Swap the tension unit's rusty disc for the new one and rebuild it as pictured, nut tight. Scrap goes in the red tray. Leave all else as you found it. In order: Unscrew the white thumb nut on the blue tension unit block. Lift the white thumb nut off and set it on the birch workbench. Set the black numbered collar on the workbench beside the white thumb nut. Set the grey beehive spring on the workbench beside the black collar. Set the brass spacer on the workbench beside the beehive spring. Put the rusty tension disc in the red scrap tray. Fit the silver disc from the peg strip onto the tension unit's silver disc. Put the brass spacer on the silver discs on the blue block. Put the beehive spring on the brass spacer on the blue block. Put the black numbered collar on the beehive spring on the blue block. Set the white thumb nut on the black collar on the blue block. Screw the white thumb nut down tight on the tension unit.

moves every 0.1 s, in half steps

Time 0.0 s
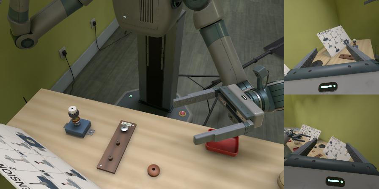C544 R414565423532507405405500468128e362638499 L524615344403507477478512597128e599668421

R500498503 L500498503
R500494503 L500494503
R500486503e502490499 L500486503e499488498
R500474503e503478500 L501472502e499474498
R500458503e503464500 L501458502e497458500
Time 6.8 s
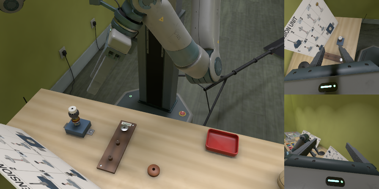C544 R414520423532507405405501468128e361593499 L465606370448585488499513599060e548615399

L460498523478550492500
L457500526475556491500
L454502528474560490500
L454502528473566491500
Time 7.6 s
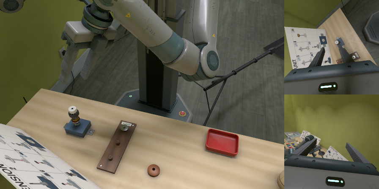C544 R414520423532507405405500468128e361593499 L449607379453588497565536566060e542605392

L459514535469582489500
L463518534470582488500e477460477
L464520533471584489500e479456476
L470522530471584489500e482454476
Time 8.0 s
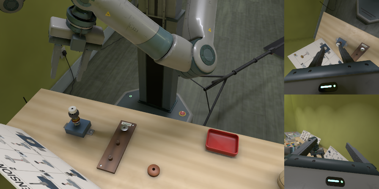C544 R414520423532507405405501468128e361593499 L442610384460592502590539521060e538599389

L472524526471586489500e480454477
L478526524471586489500e481454479
L483528521473586488500e480454480
L488530517476584488500e483454481
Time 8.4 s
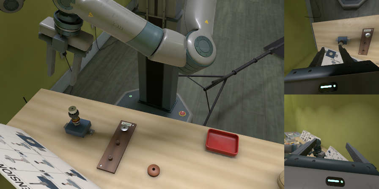C544 R414520423532507405405501468128e361593499 L438615388468595505590532469060e534591385

L491530512479582489500e481452482
L495532506480578487500e484454482
L500530503481576489500e482454483
L503530500481574489500e483456485
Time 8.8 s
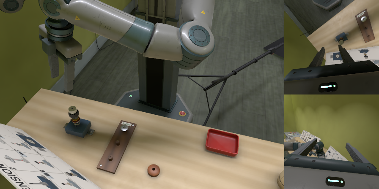C544 R414520423532507405405501468128e361593499 L436621390478597506567520429060e532583382

L506528495484572489500e485456487
L508526491486568488500e486456488
L510526487489564489500e487460490
L513524485489560489500e490462490
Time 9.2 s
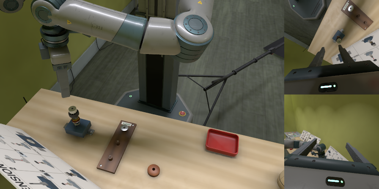C544 R414520423532507405405501468128e361592499 L437626388487599505534509406060e529576380

L515522483490556490500e490462490
L515518483491552492500e491464492
L517516482493546491500e492466493
L517514482494542492500e494474495
